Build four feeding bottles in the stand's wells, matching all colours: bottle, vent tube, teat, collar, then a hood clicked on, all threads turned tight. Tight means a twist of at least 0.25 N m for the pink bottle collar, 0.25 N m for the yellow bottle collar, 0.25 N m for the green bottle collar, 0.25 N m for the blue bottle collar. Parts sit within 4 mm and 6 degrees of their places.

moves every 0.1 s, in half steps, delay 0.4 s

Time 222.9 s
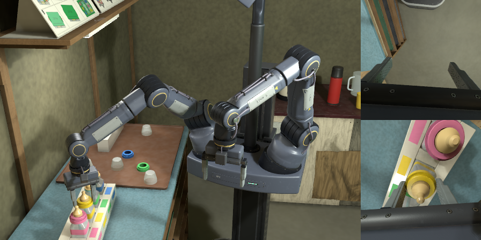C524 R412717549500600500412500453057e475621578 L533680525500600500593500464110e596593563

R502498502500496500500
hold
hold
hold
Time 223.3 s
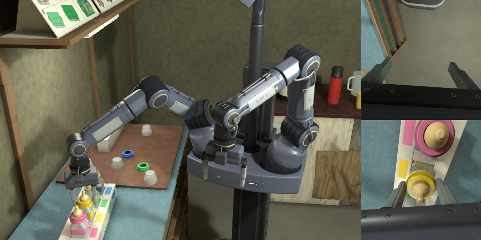C524 R412717549500600499404500473057e476621577 L533680525500600500593500464110e596593563

hold
R502496500500500500516
hold
R502498502
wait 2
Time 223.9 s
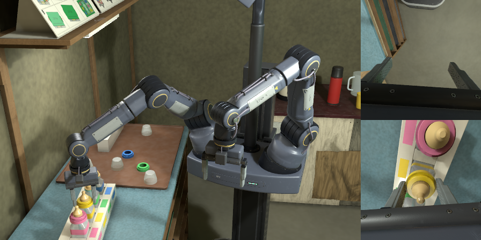C524 R412717550500600499405500470057e476621577 L533680525500600500593500464110e596593563

hold
R502496502498496502500
R502496502498480502500
R502498502500462500500
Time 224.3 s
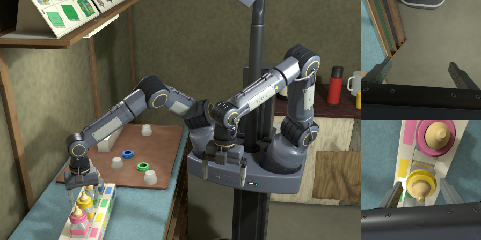C524 R412717550500600500405500470073e476622577 L533680525500600500593500464110e596593563

R502500502502440500500
R502498502500424500500
R502496500500418500500
R502494502500422502500
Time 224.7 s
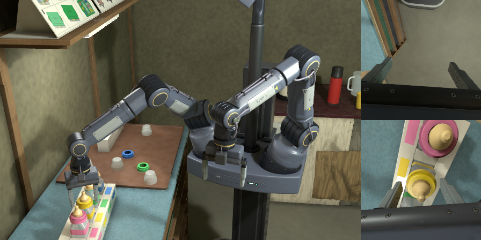C524 R412717550499600499407499464073e476621578 L533680525500600500593500464110e596593563

R502474502500452502500
R505448503500480500500
R508424513500484500500
R512416526500474500500
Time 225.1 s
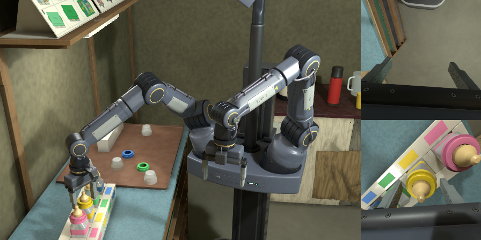C524 R412717550500600499443500418073e473619582 L533680525500600500593500464110e596593563

R522434549500468500500
R530468566500464500500
R532498576500462500500
R534514578502462500500
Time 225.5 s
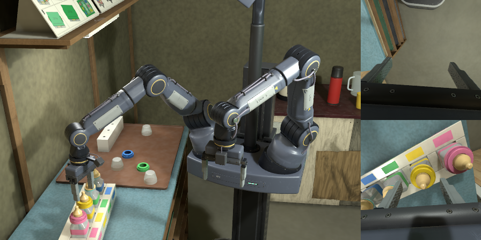C524 R413705551500600499462499408073e474614586 L533680525500600500593500464110e596593563

R532522576502464500500
R532522576500462500500
R534522580500462500500
R534522580500462500500
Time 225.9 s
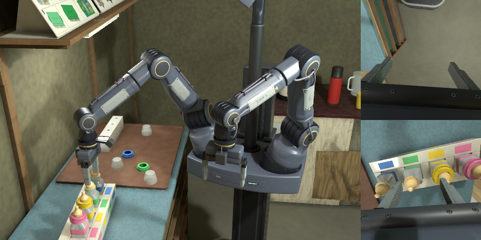C524 R418700565500600499488499401073e478603598 L533680525500600500593500464110e596593563

R532522576502464500500
R532522578502462500500
R532522576500462500500
R532522578500462500500
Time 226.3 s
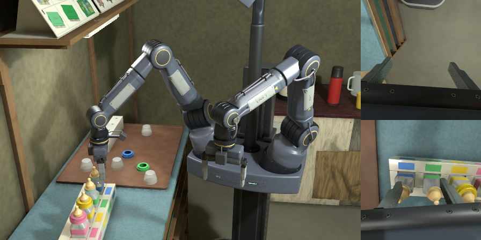C524 R424705580500600499513499401073e478597610 L533680525500600500593500464110e595593563

R532522578500464500500
R534522578500464500500
R534522578500462502500
R532522578502462502500
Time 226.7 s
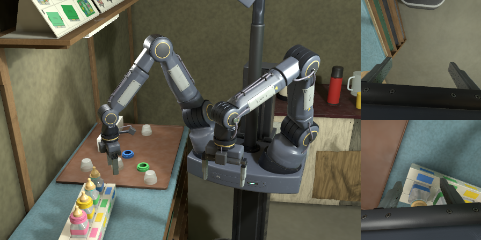C524 R432711598500600499544499410073e479594620 L533680525500600500593500464110e595593563

R532522578502462500500
R532522578500462500500
R532522578500462500500
R532522578500462500500
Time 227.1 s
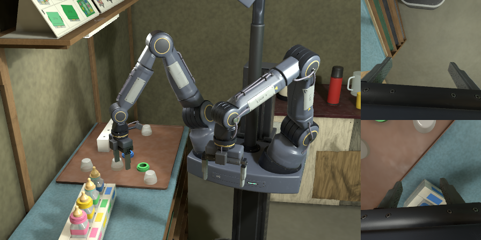C524 R438716615500600499567500426073e480592630 L533680525500600500593500464110e595593563

R534526578502462500500
R532528578502462502500
R532532580500464502500
R532536576500468500500
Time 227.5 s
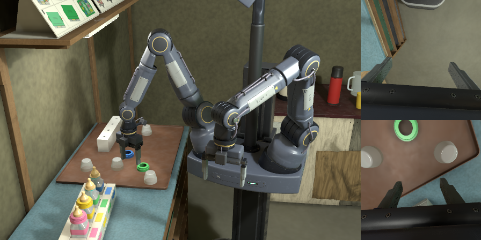C524 R445721632500600499585500447073e480592635 L533680525500600500593500464110e595593563

R525542559500478500500
R515542534500490500500
R509528517
R505508505
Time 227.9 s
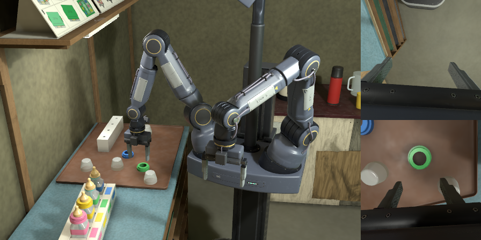C524 R451727646499600499595500469073e476594640 L533680525500600500593500464110e595593563

hold
hold
R500520502
R498542502502500500500
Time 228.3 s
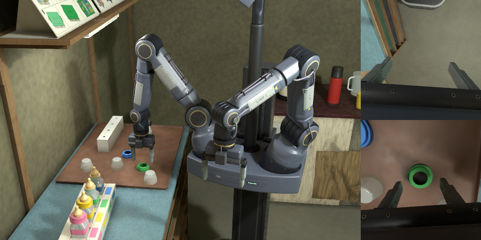C524 R454735655500600499598500478073e468600646 L532680525500600500593500464110e595593563

R498546502
R500536502
R502518502
hold
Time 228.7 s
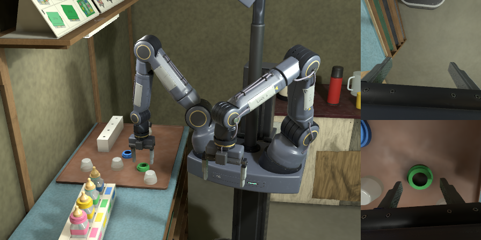C524 R454738655500600500598500478073e467601647 L533680525500600500593500464110e595593563

hold
hold
R502498502500500500473
hold
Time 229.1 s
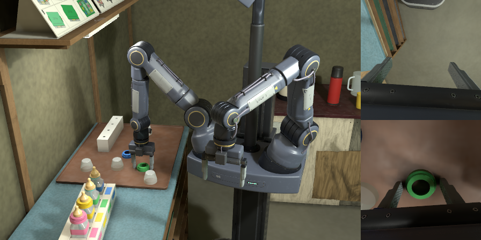C524 R453745655500600500598500478073e459608650 L532680525500600500593500464110e595593563

hold
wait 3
R502496500
R502476498498498500500
R499454492500496500500
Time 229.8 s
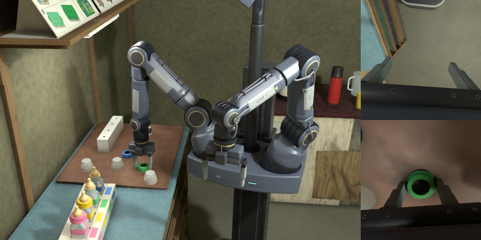C524 R453745655500600500598500478058e460608650 L533680525500600500593500464110e595593563

R490440473500486500500
R479432453500474500500
R473438443500466500500
R473446439500464500500
